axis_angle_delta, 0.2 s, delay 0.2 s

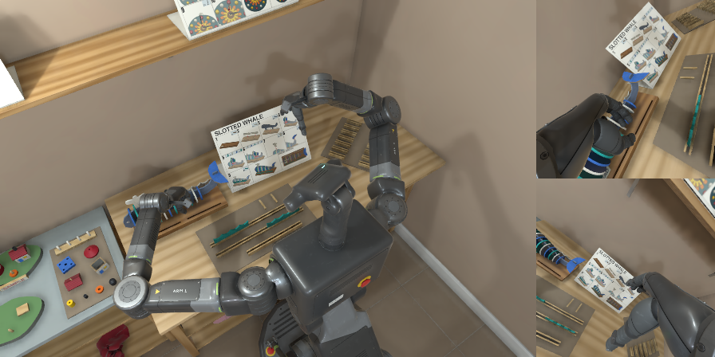R 408 -157 517, 0 0 -100, 100 0 0, 96, tips 15 -12 123, 21 106 124, 4 106 125, -13 107 122, -28 104 102. L 519 257 213, -2 -10 -99, -79 62 -5, 19, tips 15 -30 125, 24 -64 126, 6 -64 125, -10 -40 66, -21 -39 60. Base. Camera -329 355 1360, 54 -30 -79, -53 -85 -4

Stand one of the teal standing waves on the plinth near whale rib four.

right position: 0.1 0.0 -0.1; rotation: 0.67 0.74 -0.08 0.1; thumb: 0.0 0.0 0.0
left position: -0.5 -1.2 -0.4; rotation: -0.24 0.11 0.96 1.6; gripper: 1.9; thumb: 0.0 0.0 0.0; index: -0.1 0.0 0.0; middle: 0.0 0.0 0.0; ring: 0.0 0.0 0.0; little: 0.0 0.0 0.0
base: 0.0 0.0 0.0
